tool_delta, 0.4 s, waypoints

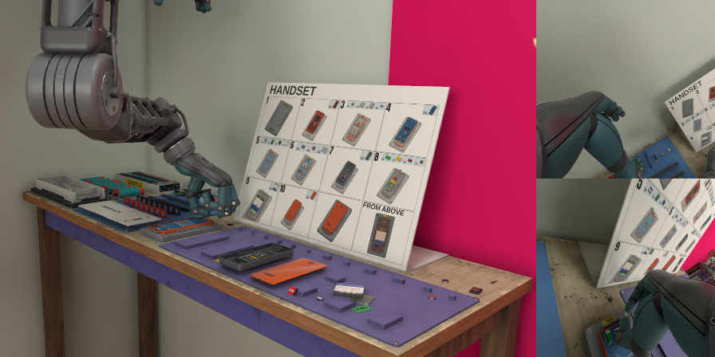R -105 280 1068, 2 100 -1, 99 -2 -15, 4, tips 18 33 106, 18 61 108, 7 44 75, -10 40 66. L -177 -149 1178, 0 100 0, -72 0 -69, 96, tips 15 12 123, 21 -106 124, 4 -106 125, -13 -107 122. Base. Camera 296, 0 18 98, 100 -2 0

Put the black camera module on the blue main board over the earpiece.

R520523509498501545501t500500500i500500500m500500500r500500500 L500499500 B500500500
